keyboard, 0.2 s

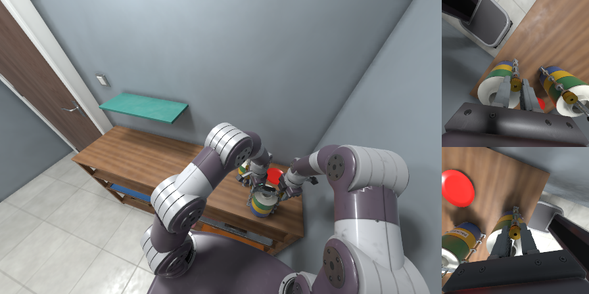R 295 663 327, 0 100 1, 19 1 -98, 24. L 160 660 369, 1 100 0, -18 0 98, 24. Base. Camera 867, 0 71 70, 100 0 0

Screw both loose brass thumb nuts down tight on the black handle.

R> e23 x8 L> e22 x9
